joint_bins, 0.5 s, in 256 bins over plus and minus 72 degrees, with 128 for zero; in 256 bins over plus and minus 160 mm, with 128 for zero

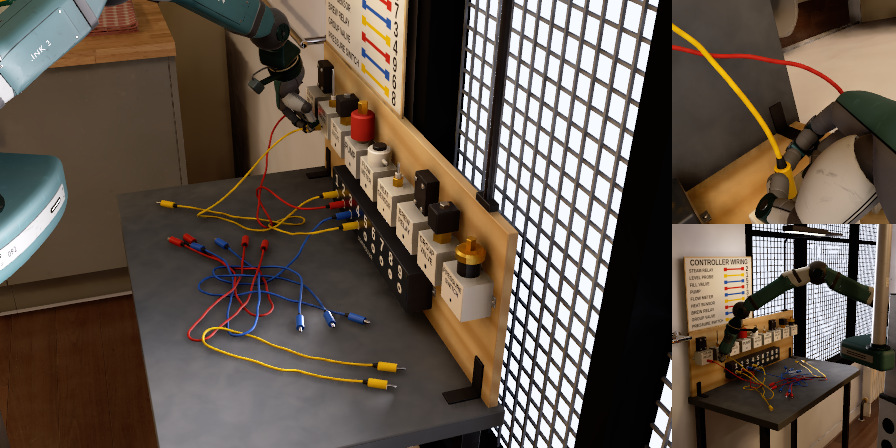R joints -57 55 67 32 -81, 467 573 153, 64 -10 -76, -46 75 -49, 0, tips 20 36 105, 18 58 107, 7 44 66. Torso joints 732. Base. Camera 721 -909 808, -12 86 -50, 99 14 0

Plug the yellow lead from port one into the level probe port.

129 131 123 130 127 0 128 128 128 128 128 128 128 128 126 128 128 128 128
